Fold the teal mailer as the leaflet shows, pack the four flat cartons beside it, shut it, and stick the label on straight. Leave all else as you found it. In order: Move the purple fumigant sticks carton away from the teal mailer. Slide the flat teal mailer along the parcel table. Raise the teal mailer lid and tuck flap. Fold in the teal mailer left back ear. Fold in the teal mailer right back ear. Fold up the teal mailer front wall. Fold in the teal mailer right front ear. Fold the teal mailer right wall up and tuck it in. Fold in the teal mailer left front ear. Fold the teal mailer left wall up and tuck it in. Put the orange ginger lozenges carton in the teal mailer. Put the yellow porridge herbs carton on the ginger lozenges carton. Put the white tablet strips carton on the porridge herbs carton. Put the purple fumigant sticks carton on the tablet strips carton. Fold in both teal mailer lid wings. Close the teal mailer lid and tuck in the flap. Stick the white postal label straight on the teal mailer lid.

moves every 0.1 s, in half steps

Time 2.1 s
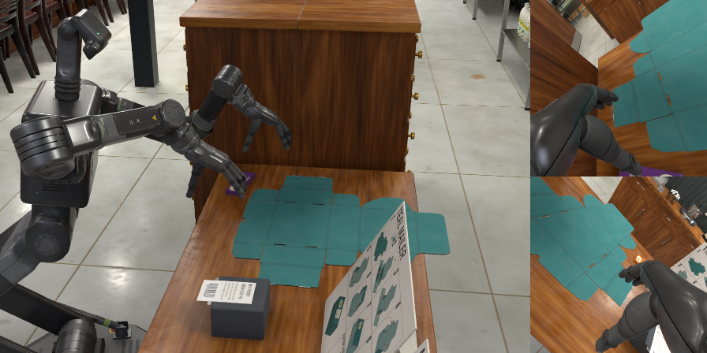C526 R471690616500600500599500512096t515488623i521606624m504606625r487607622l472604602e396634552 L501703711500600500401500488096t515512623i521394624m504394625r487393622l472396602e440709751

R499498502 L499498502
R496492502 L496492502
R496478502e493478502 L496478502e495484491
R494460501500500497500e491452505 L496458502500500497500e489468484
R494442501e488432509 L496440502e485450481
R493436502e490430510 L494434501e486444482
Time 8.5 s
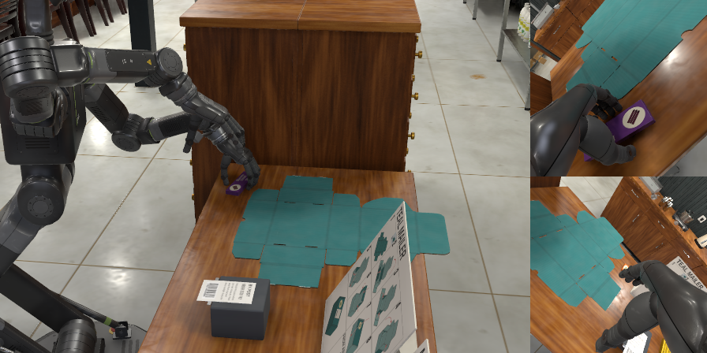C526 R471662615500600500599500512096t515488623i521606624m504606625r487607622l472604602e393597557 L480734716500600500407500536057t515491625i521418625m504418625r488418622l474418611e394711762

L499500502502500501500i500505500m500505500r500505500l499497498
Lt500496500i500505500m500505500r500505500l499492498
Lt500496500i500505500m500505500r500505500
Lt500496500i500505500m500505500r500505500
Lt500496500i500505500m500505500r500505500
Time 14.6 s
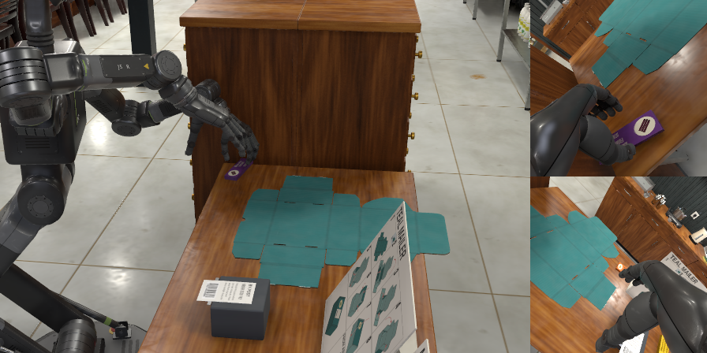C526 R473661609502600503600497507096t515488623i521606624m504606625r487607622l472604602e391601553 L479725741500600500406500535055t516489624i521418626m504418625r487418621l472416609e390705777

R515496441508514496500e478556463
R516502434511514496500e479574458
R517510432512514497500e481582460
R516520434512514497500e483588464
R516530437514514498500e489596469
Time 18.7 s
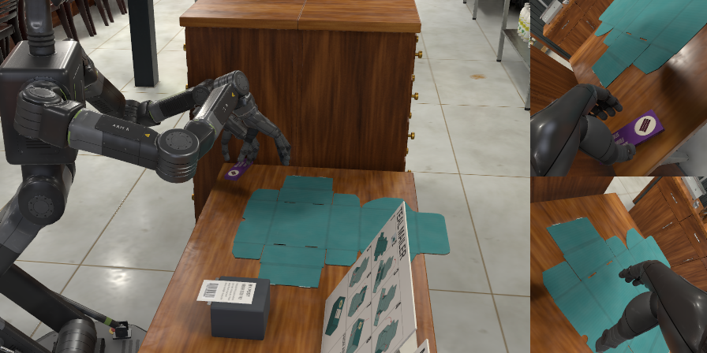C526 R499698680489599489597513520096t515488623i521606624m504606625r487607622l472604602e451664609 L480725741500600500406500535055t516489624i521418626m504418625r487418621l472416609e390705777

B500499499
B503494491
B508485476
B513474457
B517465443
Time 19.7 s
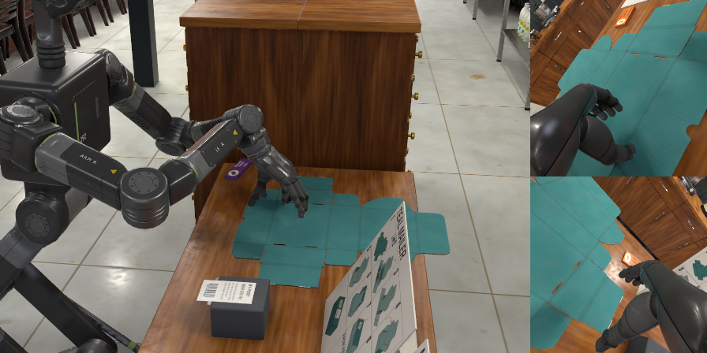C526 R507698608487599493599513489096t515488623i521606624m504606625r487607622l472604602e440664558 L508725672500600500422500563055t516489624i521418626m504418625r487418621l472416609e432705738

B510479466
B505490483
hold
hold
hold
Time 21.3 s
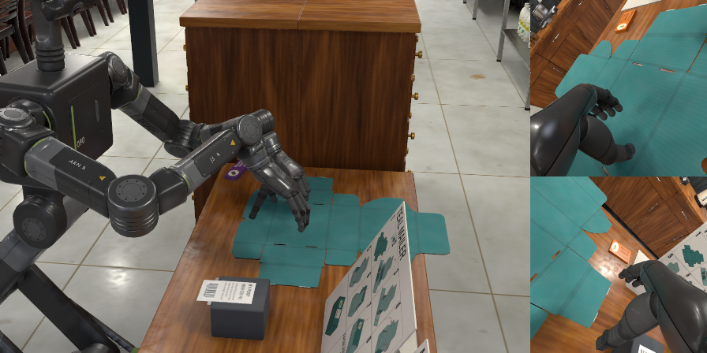C526 R508700599486599493598512485096t515492624i521603625m504605625r488603622l472601604e437665550 L515725670499600502419498559054t515488624i521419625m504418625r487418621l472416609e440704729

R528526506t500505501i500495501m500495500r500495500l500499501 L568496588508470503500t500499500i500501500r500501500
R526526505t500503500i500495500m500495500 L567496587508472503500
R525526504t500506500i500496500m500495500r500495500l500497502 L565496586508472503500t500501500l500501500
R525524504m500495500r500496500l500496502 L567496587508470503500
R525526504t500505500i500497499m500495500r500495500l500496502 L569496587508470503500t500499500i500501500r500501500
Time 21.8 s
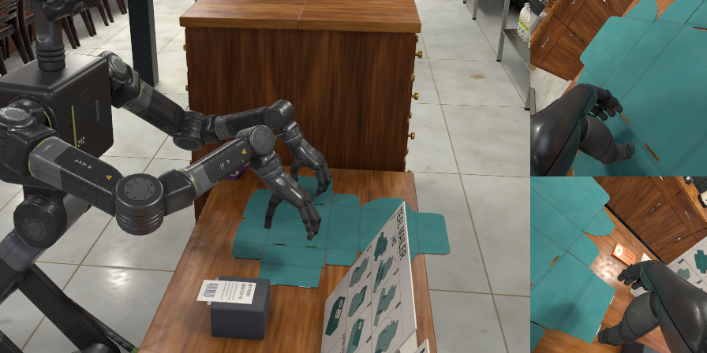C526 R515707601486599493598513485085t515498624i521599625m504598625r488597622l472599605e439667555 L532725691494600506408492539052t515487624i521420625m504419625r487419621l472417609e445698731

R525526504i500495500m500495500r500495500 L568496586508470503500m500501500
R525526504t500505500i500494500m500495500r500495500l500498501 L569496587508470503500m500501500
R526524502i500495500m500495500r500496500l500497501 L568496586508470503500
R526526505t500505500i500497500m500499500r500495500l501494502 L564496580507472501500
R525526504t500517500i500491501m500495500l501494502 L542496553506482499500
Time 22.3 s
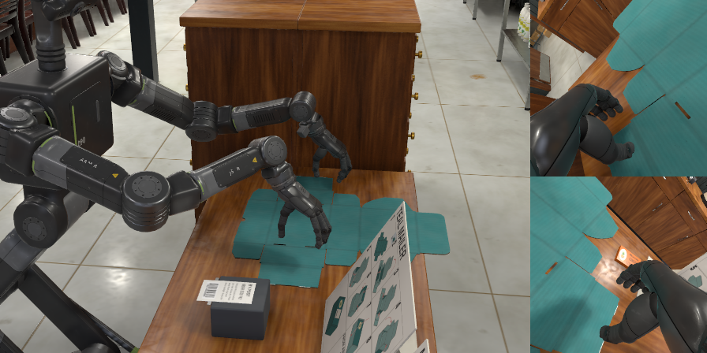C526 R521713602486599493598513485073t515503624i521591625m504592625r488591622l472594607e441668561 L546724709489599509402488517050t515486624i521421625m504420625r487420621l472418609e454689729

R525526504t500504500i500495500r500496500l500499500
R525524504501502498500t500502500i500495500m500495500r500496500l500497501
R525524504t500499500i500497500m500495500r500495500l500494501
R525524504i500497500m500495500r500496500
R525524504t500504500i500495500m500495500r500495500l500493500
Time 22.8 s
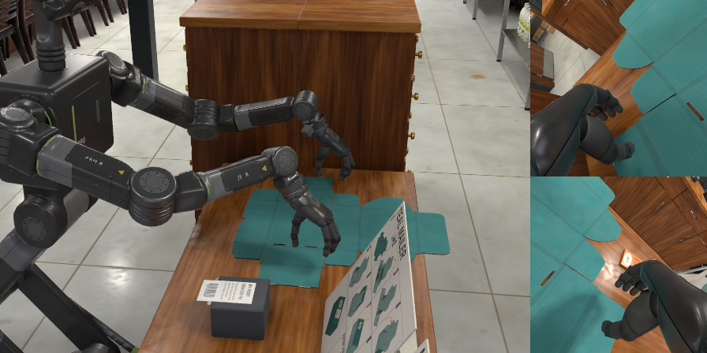C526 R528719603486599494598513484058t515511625i521583626m504585625r488584622l473586609e443669568 L549724712489599510402488514050t515486624i521421625m504420625r487420621l472418609e455688728

R526526505m500495500r500496500l500496500
R525524504t500503500i500498500m500499500
R516514502t501515498i500493499m500496499
R506504499t500502500i500498500m500499500
Rt500511498i500494499m500495499
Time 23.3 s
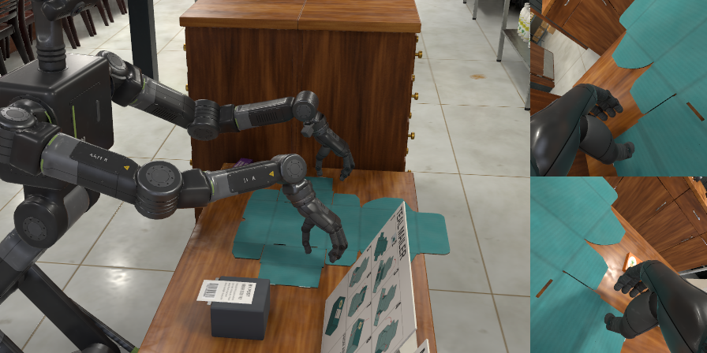C526 R533724604486599493598513484043t516520624i521576625m504580625r488580622l473582609e444669575 L549725712489599510402488514050t515486624i521421625m504420625r487420621l472418609e455688728

Rt499493501i500503501m500500501
Ri500503500
hold
L498496499
L498496496
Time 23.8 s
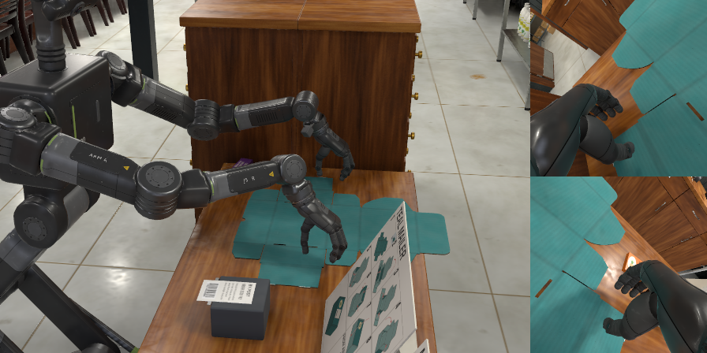C526 R533724604486599493598512484049t515515625i521579625m504580626r488580622l473582609e444669575 L549724712489599510402488514050t515486624i521421625m504420625r487420621l472418609e455688728

hold
hold
L497496498
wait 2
R494518501 L493516499
R490536503 L491536498
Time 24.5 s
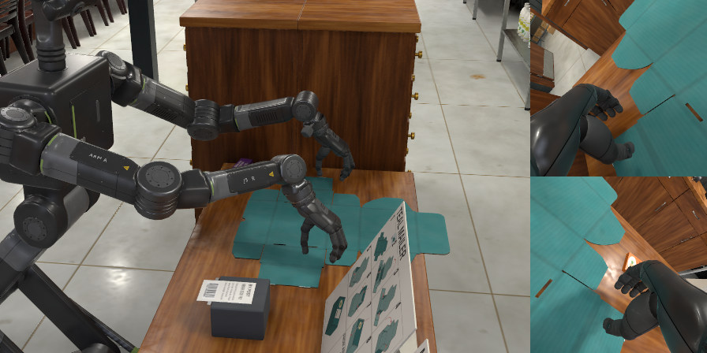C526 R533725604487599493598512484050t515515625i521579625m504580626r488580622l473582609e444669575 L549725712489599510402488514050t515486624i521421625m504420625r487420621l472418609e455688728

R489544504 L488544499
R490534503 L490534497500498500500
R494524501 L491524498
R493520499 L492518497
L497508498
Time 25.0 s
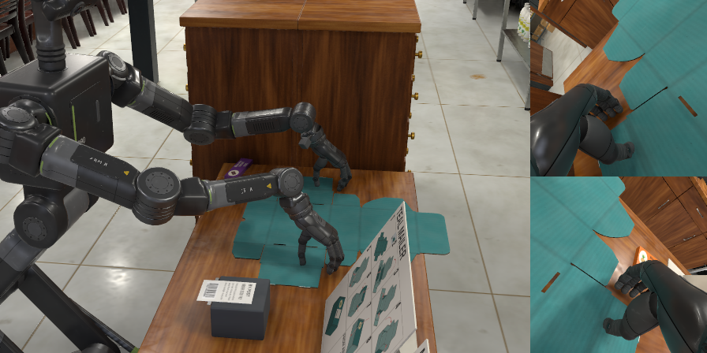C526 R531733605487599493598512484049t515515625i521579625m504580626r488580622l473582609e443673576 L547733711490599510402488513050t515486624i521421625m504420625r487420621l472418609e453692728

hold
hold
hold
R487504500i501500501 L486504495i500499500
R474502500499498502500i501500501e492504474 L476502489
R458502495 L462500483i501499500
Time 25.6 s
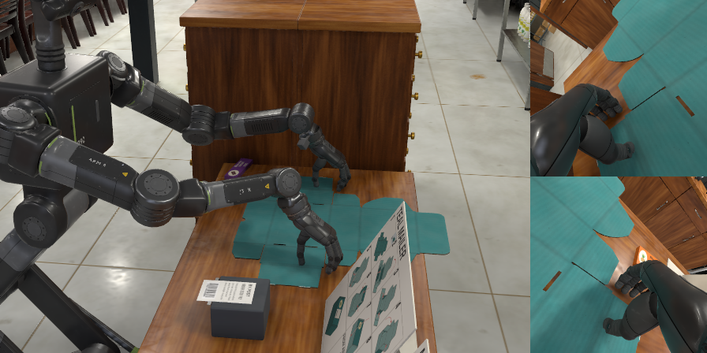C526 R530733605488599493598511484051t515515625i521582626m504580626r488580622l473582609e442674574 L546733711490599510401489513051t515486624i520420625m504420625r487420621l472418609e452693728

R444502487i501497500 L452500480
R438502479i500496500 L443500479i501501501
R433502476 L437500477
R434502474 L434502477
R436502475i500497500 L434504477i501503500
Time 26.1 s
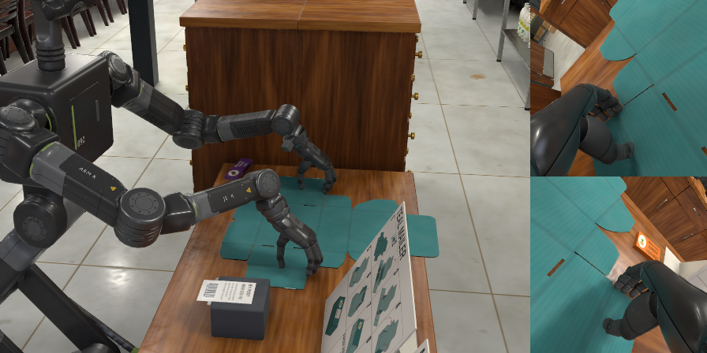C526 R519733602488599493598511485050t515515625i521579626m504580626r488580622l473582609e436678560 L536732706491599510401489513052t515486624i521418626m504420625r487420621l472418609e444698733

R437504477 L434504477
R437504477 L434504477i501504500
R437504477i499499500e468506450 L434504477
R436504475i499500500 L434504477i500504500
R436504475 L434504477
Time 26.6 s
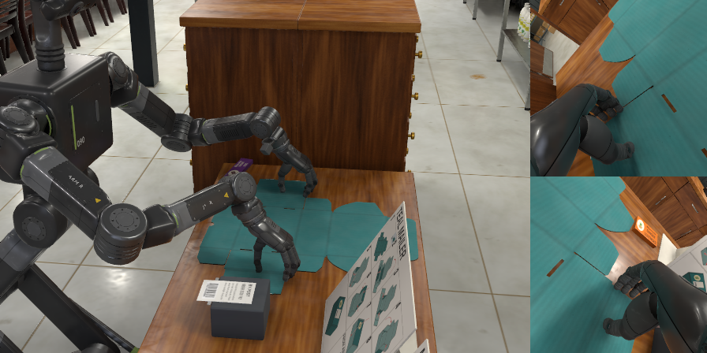C526 R505733597488599493598510485049t515515625i521578626m504580626r488580622l473582609e428680548 L522733701491599510401489513051t515486624i522420626m504420625r487420621l472418609e435702737

R436504475 L433504478i500503499
R435504483 L432504483
R432504490i500500499m500499499 L430504489
R430504499 L428502498i500501500
R428504505 L428502505
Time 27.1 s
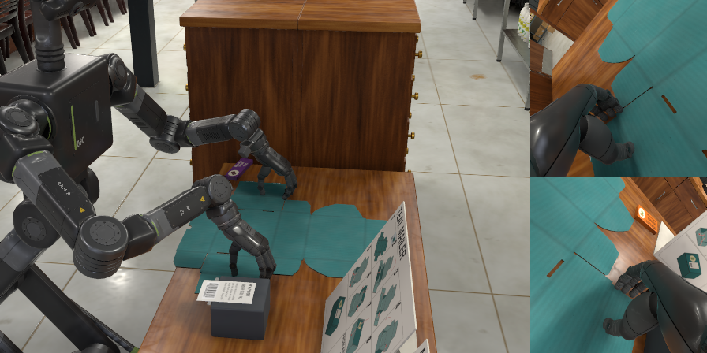C526 R490733594488599493598511485050t515515625i521578625m504580625r488580622l473582609e420683539 L505733698491599510401489513050t515486624i521422625m504420625r487420621l472418609e426704742

R428502508e474506478 L427502509m500501500
R427502509i501501501m500498500e476504479 L427502509i500501500
R430502509 L427502509
R431502507 L430502509i500501501
R441504507 L438502508
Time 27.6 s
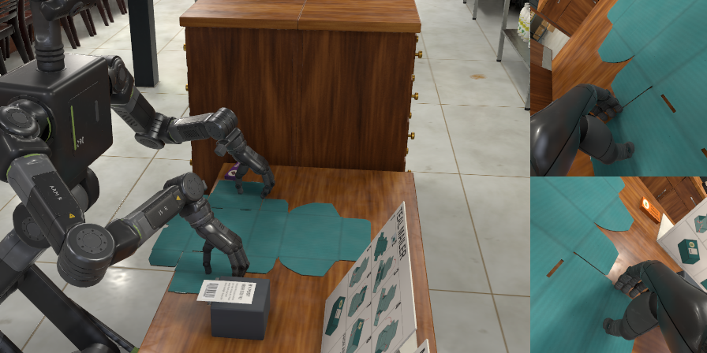C526 R474733596488599493598511485050t515515625i521579625m504581625r488580622l473582609e414684535 L490733700490599510401489513050t515486624i521420625m504421625r487420621l472418609e414704749

R454504504 L452502506
R472504504 L470504502i500503500
Rm500497500
R496504499
Ri500502501 Li500503500
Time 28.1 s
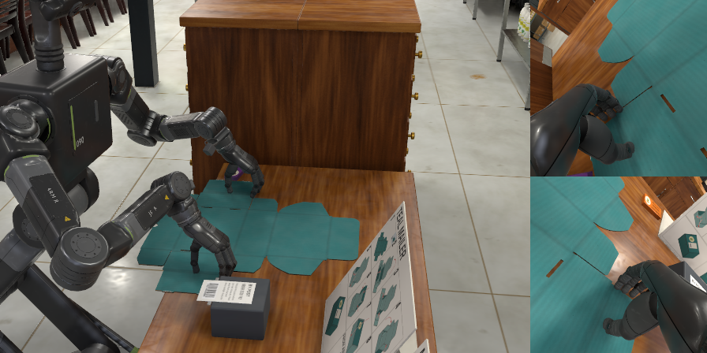C526 R468733597488599493598511485050t515515625i521578625m504580626r488580622l473582609e412685534 L484733701490599510401489513050t515486624i521420626m504421625r487420621l472418609e409703751

hold
R496496499t500497499i500505500m499500499r500502500l500503500 L497492500
R497482498t500497500i500506500 L497472500i500503499
R498468499t500495500i500508500m500502499r500505500l500504500 L497450500
R501458498i500504500m500504500l500503500 L500438500i500499500
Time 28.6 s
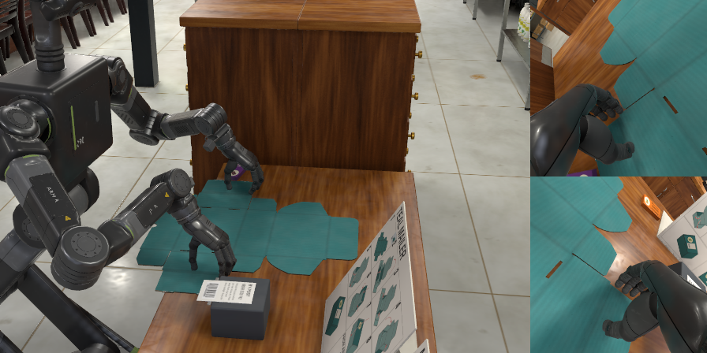C526 R468731597487599493598512485054t514512624i521583626m503580625r488582622l472585609e413684533 L483730701489599510402488513049t515486624i521423625m504421625r487420621l472418609e411702752

R500458500t501496500i500503500m501506501r500505500l500504500 L498448499
R498458499t501496500m500505501r500504500l501501500 Li500498500
R498468499l500501500 Li500499500
R498480499t500498500m500502500l500501500 L500498500
hold
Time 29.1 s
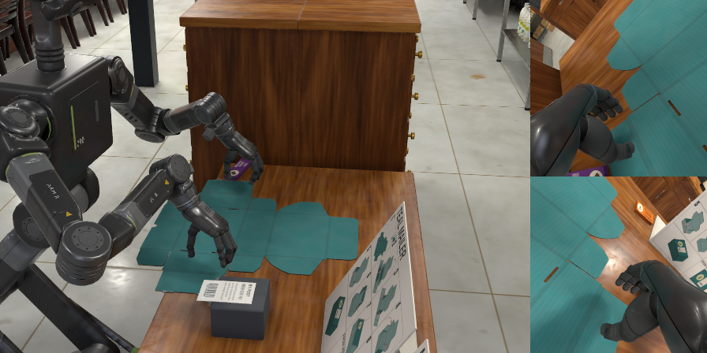C526 R468722597487599493598512485065t515507625i521587626m504587626r488588622l472589609e415682533 L483722701489599510402488513050t515486624i521421625m504421625r487420621l472418609e414701752

hold
R500500500
hold
hold
R501500498 L500498497
Re502494497 L500500497
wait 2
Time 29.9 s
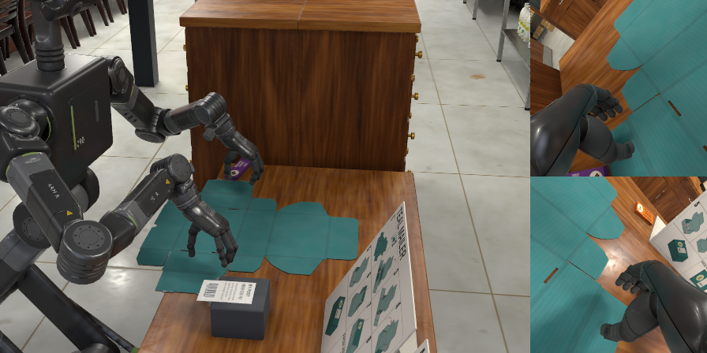C526 R468722597487599493598512485066t515506625i521587626m504588626r488588622l472590609e415681533 L483722701489599510402488513050t515486624i521421625m504421625r487420621l472418609e414701752

R498500499
hold
B499500499
B492503490
B480508474
L496496502500498500500 B465515456
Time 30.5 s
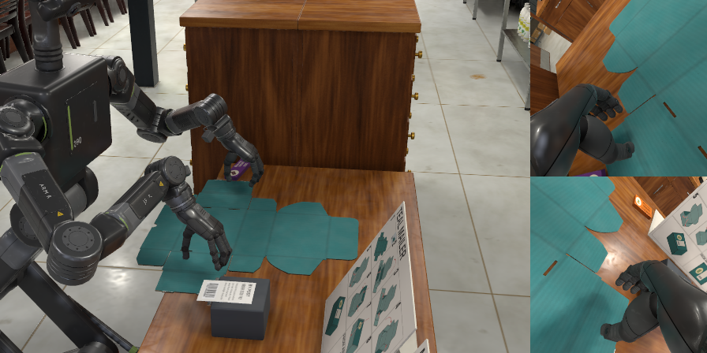C526 R463723595486599494597513480066t515506625i521587626m504588626r488588622l472590609e409681534 L482723698489599511402487518050t515486624i521421625m504421625r487420621l472418609e415701753

B454521443
B447524435
B445525431
B450522437
B458519447
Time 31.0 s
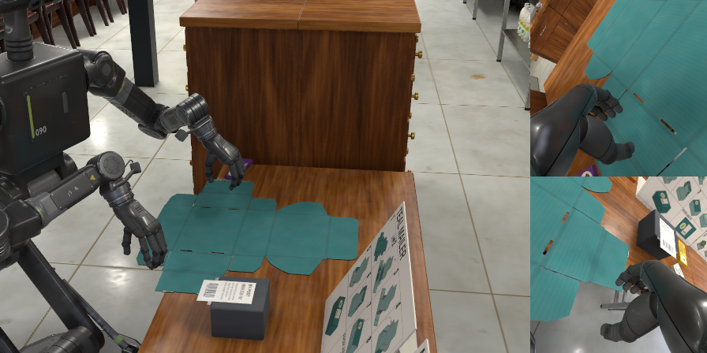C526 R427722597486599496591512459066t515506625i521587626m504588626r488588622l472590609e363681548 L469722693492599513408488538050t515486624i521421625m504421625r487420621l472418609e417701760

B471513462
B485507480
hold
hold
hold
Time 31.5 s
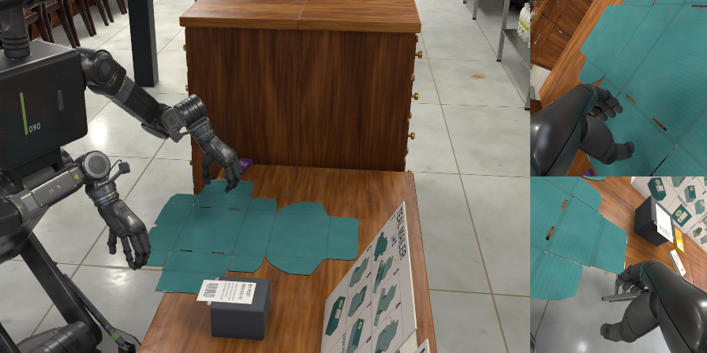C526 R420723598485599497588512455066t515506625i521587626m504588626r488588622l472590609e349681554 L468722691493599513410487543050t515486624i521421625m504421625r487420621l472418609e419701761

hold
hold
hold
hold
hold
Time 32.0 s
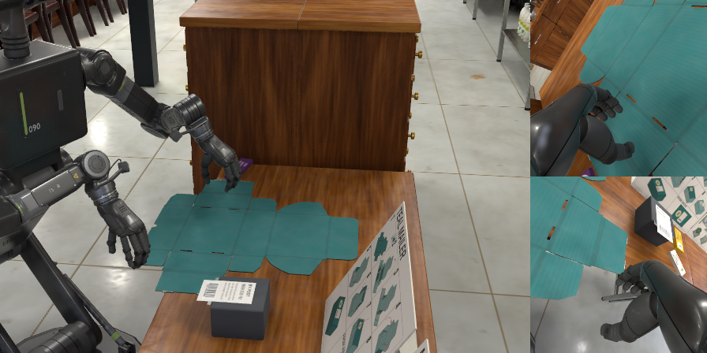C526 R420722598485599497588512455066t515506625i521587626m504588626r488588622l472590609e350681554 L467722692493599513410488543050t515486624i521421625m504421625r487420621l472418609e418701762

R505500514500484497500t500499500i500502500m500501500r500501500l500501500 L531494499490494500500t500498500i500502500m500502500r500502500l500503500
R508498532498468496500t500497500i500503500m500502500r500502500l500502499 L560490501478488498500t500495500m500501500r500506500l500506500
R511498544498456496500 L582488503471486498500t501484498i500508499m500504499r500505500
R513498545498456496500t500497500i500503500m500503500r500503500l500504499 L584488502470486497500t500496500i500504500m500504500l500505500
R514500544498456496500 L586488501470484497500t500498500i500505500m500505500r500504500
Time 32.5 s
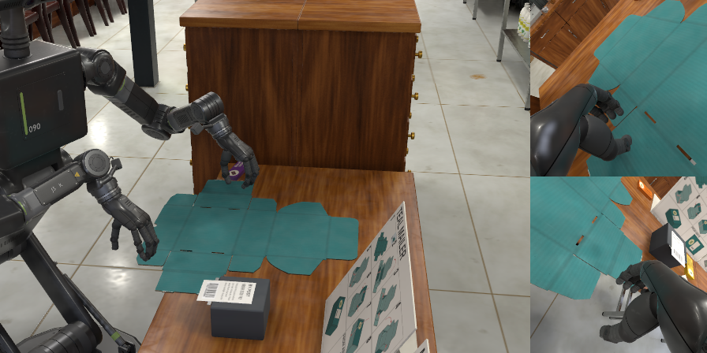C526 R423722606489599492598509480072t515503625i521591626m504590626r488591622l473591609e351681554 L482720691493600495407495536035t516476624i521427625m504425625r487425622l472424609e419702760

R514498544498456493500t500497500i500503500m500503500r500503500l499505498 L583488501470484497500t499500501i500504501m500504501r500505500l500505500
R512498543499456494500 L581490500471484498500i500504500m500505500r500505500
R511498544499456494500t500497500i500502500m500503500r500503500l500503499 L580492501471484498500t500492498i500504499m500502499r500505500l500505500
R511498544498456496500l500501500e516488499 L583492501470484497500t502480495i500510497m500506498
R511500541496456495500t500497500i500502500m500503500r500503500l500502499 L581492500470484497500t500497500i500504500m500504500r500504500l500505500
